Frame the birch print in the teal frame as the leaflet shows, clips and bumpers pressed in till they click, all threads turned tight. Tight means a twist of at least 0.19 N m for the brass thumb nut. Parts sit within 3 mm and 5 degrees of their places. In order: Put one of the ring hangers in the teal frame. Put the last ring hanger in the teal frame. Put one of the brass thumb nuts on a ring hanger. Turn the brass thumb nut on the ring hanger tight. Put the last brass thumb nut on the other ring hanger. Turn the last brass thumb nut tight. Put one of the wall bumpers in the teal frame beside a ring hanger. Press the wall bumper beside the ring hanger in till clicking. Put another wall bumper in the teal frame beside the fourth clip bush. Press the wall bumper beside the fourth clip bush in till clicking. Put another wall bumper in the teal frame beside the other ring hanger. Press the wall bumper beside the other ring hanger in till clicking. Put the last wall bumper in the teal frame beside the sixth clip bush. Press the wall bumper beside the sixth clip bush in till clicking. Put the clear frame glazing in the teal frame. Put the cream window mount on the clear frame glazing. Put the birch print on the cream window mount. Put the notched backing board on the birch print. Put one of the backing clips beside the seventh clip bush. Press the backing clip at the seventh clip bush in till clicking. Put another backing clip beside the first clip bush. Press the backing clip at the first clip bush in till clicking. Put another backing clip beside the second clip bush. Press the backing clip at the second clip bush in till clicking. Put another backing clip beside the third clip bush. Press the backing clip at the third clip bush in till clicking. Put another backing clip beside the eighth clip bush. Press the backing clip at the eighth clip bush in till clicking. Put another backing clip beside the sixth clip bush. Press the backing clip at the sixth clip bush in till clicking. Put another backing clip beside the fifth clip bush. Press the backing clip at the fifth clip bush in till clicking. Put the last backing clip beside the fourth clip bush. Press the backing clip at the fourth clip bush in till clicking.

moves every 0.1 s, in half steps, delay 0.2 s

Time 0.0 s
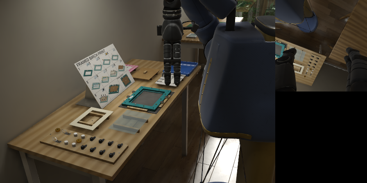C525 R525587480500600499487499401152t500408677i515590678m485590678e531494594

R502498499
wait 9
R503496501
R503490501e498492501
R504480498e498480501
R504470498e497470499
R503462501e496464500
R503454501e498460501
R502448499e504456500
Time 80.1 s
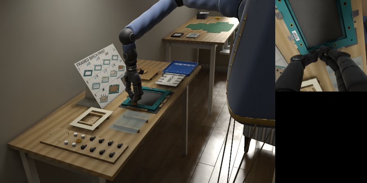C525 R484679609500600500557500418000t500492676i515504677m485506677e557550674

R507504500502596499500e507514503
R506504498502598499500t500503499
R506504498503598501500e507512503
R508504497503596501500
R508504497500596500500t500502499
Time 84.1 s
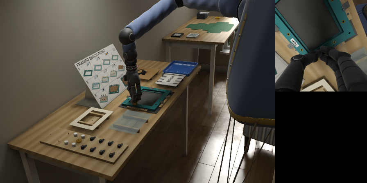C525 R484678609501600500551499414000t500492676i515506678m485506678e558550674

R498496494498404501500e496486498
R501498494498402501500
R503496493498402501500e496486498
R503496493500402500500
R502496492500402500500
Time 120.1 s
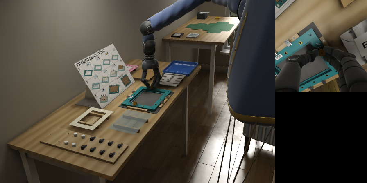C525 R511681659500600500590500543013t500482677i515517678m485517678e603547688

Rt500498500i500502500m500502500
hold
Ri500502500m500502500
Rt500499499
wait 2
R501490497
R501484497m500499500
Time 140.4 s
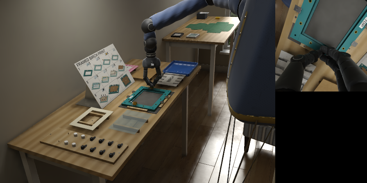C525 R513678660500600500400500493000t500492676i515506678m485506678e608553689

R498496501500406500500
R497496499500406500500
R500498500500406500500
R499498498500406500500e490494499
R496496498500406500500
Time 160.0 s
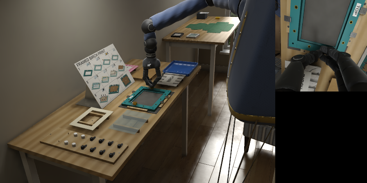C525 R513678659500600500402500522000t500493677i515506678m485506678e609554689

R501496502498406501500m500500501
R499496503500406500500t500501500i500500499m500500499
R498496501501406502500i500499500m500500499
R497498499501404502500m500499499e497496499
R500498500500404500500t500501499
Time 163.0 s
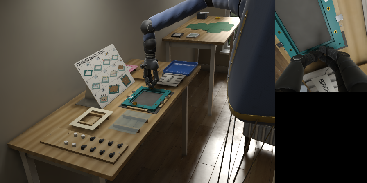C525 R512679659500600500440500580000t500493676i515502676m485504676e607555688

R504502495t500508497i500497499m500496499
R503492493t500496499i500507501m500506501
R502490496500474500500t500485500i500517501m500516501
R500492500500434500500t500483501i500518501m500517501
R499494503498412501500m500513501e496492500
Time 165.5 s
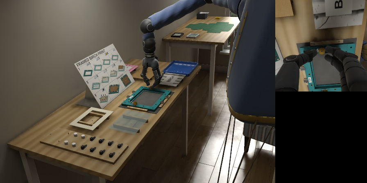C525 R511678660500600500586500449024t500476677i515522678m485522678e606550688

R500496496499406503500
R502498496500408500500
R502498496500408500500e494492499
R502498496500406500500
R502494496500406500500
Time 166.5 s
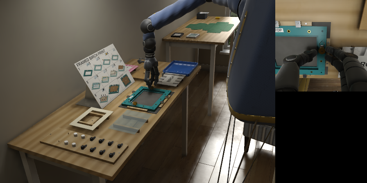C525 R511678659500600499549500587024t500476677i515522678m485522678e605548688

hold
R502502499501494502500
R502508499501488502500
R503510498500490500500
R501508497
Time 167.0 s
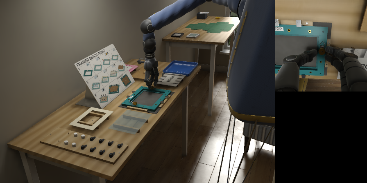C525 R511679659500600500546500589024t500476677i515522678m485522678e604547688

R501504497
R501502497
hold
hold
hold
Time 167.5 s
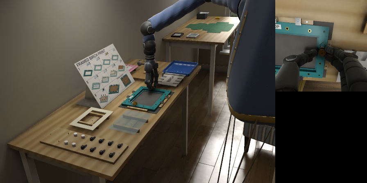C525 R511682659500600500543500590024t500476677i515522678m485522678e603548688

Rt500505500i500496500m500495500
hold
Rt500505500i500496500m500495500
Ri500496500m500499500
Rt500500499i500496501
Rt500502499i500501500m500498499
Rt500515494i500491496m500488496
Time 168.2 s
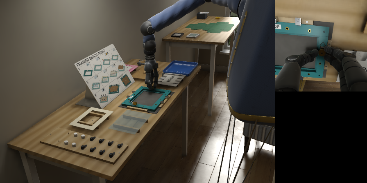C525 R511681659500600500543500590016t500480677i515518678m485519679e603548688

Rt500528487i500481491m500478491
Rt500535481i500474488m500472487
hold
Rm500473487
Rt500523486m500477489
Ri500476488
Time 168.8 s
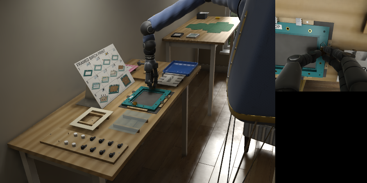C525 R511681659500600500543500590000t500491672i515515677m485513677e604548688

hold
R502502499503508501500
R502502499503526501500
R502502499502538499500
R502502499500542500500
R502502499500544500500
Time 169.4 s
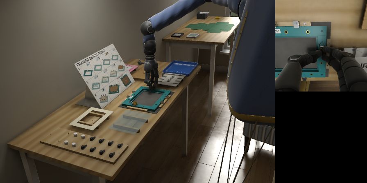C525 R511681659500600500555500584000t500491672i515514677m485512676e604548688

R502502499502544499500
R502502499502538499500
R502502499500528500500e497500502
R502502499500520500500
R502502499502516499500
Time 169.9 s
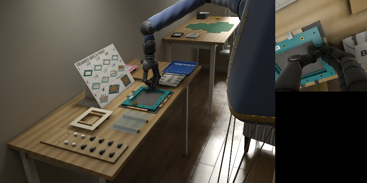C525 R511681659500600500581500559000t500491672i515514677m485512676e604549688

R502502499502516499500
R502502499500518500500
R502502499500518500500
R503502498500516500500
R502502496502516499500
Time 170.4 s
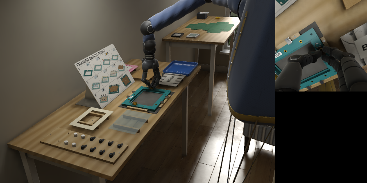C525 R511681659500600500588500547000t500491672i515513676m485512676e604549688

R502502496502516499500
R501502497500516500500
R503502498500518500500
R502496496500496500500
R501496497
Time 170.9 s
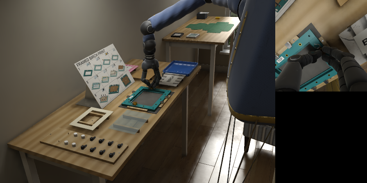C525 R511681659500600500594500535000t500492672i515513676m485513677e604549688

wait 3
Rt500523487i500479490m500479489
Rt500513494i500488494m500487494
Rt500495501i500502499m500501499
Rt500484504i500511501m500511501
Rt500481505i500513502m500513502
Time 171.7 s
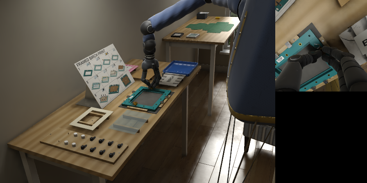C525 R510681659500600500592500538000t500491672i515513676m485513677e605550688

Rt500481505
Rt500493502i500504501m500504501
Rt500499500
Rt500503499
R502488496
R502480496
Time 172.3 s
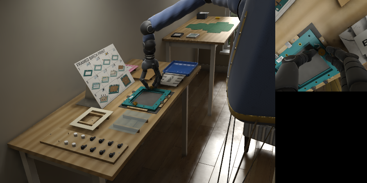C525 R510681659500600500592500538030t500472677i515525678m485524678e604550688

R501472497
R497466495500504500500
R488456482502510499500
R473452462502520499500
R450468434500534500500e437486491
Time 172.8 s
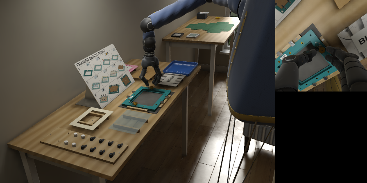C525 R510675659500600500593501537028t500474676i515525678m485524678e606548688

R433488415500548500500
R425496406502554499500
R423498402500556500500
R423498400500556500500e390506466
R426498400500556500500e390502462
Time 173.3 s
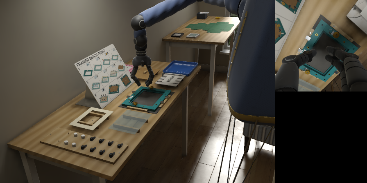C525 R496669641500600501600500503028t500474676i515524678m485524678e586546685

R425496399500556500500
R423498400500558500500
R423500400500558500500e395504444
R424498401501556502500e396484439
R424496401501556502500e402492437
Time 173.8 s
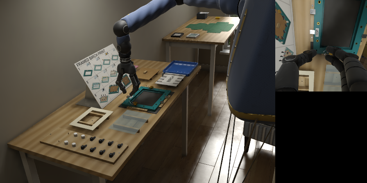C525 R474669614501600501587500451028t500474676i515524678m485524678e555548673

R423494402501556502500e408510435
R423498400500556500500e407504427
R424498401500556500500e408492417
R422496401501556502500e411486410
R424498401501556502500e417484408
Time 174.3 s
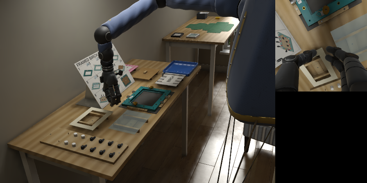C525 R452670587501600501550500413028t500474676i515524678m485524678e527546654

R424498401501556502500e423500407
R424498401501556502500e431522411
R426508400501556502500e431514397
R425514403501556502500e434510390
R429526408499552503500e445534400
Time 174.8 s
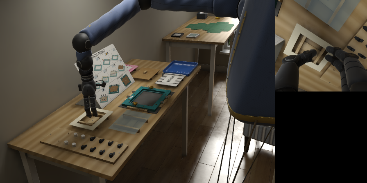C525 R430670561501600501498501400028t500474676i515524678m485524678e504545628

R440540422499544503500e458552413
R463534450501528502500
R482518476501514502500
R495504492499506503500
hold
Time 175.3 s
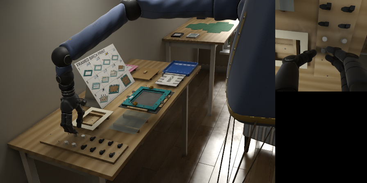C525 R413678539502600501457501410028t500474676i515524678m485524678e491552602

hold
hold
R501506497
R502516499
R502516499
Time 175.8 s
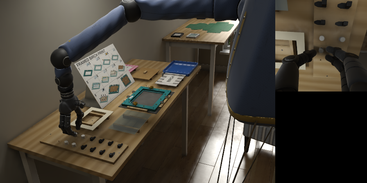C525 R412679538501600500454501411028t500474676i515524678m485524678e490553601

R503512498499498503500
R503510498
R503506498500500500500
hold
hold
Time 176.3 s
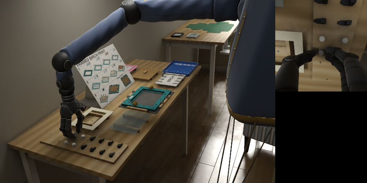C525 R412683538500600500455500411028t500474676i515524678m485524678e491556602

R502500499t500504500i500495500m500495500
hold
Rt500504500i500495500
Rt500504500i500495500m500495500
Rt500504500i500495500m500495500
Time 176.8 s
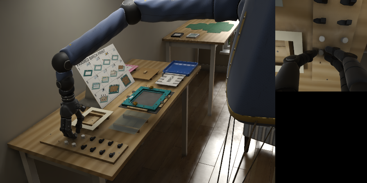C525 R412683538500600500455500411021t500478676i515521678m485521678e491556601

Rt500504500i500495500m500495500
Rt500504500i500495500m500495500
Rt500504500i500495500m500495500
Rt500499500i500495500m500495500
Rt500499500i500499500m500495500
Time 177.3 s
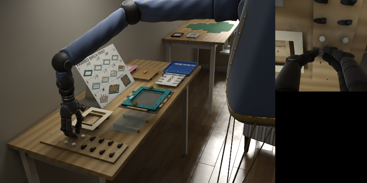C525 R412683539500600500455500411009t500482676i515514678m485514678e491556601

Rm500495500
Rt500503499i500498499m500499499
Rt500506498i500495498m500499498
Rt500509497i500493497m500497498
Rt500509497i500493497m500496498
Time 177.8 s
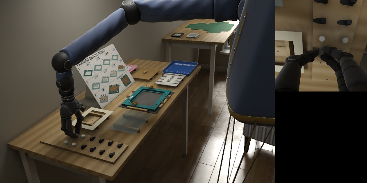C525 R412683538500600500455500411006t500482676i515512678m485509678e490556601

hold
R502498496i500492497
R502492496
R502484496
R502474499
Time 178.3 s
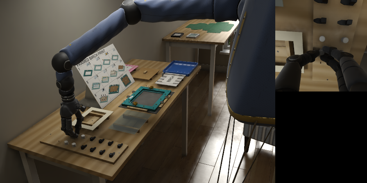C525 R412683538500600500455500411003t500484676i515512678m485507676e491556601

R505460504
R513440513
R529438534
R547460562e533472569
R563482583m500498500e545480588
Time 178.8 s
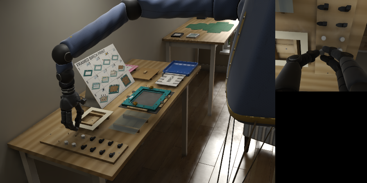C525 R414673541499600500455500411003t500484676i515512678m485507676e492551605

R570492593e554488594
R573496598
R575498597
R574498595
R574498595e571492585
